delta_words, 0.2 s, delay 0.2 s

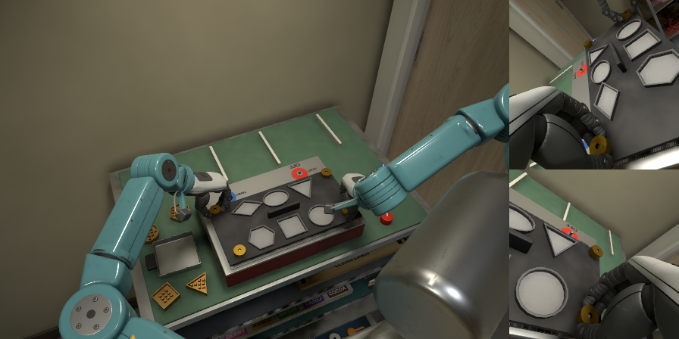R 189 750 564, -1 100 0, 2 0 100, 17, tips 15 30 124, 24 63 125, 6 62 124. L -117 750 574, -1 100 0, -76 0 -65, 17, tips 15 -31 124, 24 -63 125, 6 -63 125. Base. Camera 1683, -2 73 68, 100 3 0

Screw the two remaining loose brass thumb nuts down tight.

R away 1 cw 18 close 15t503520493i499492498m499494497 L left 1 away 1 cw 18 close 15t501481494i499508498m500509496 B500500500
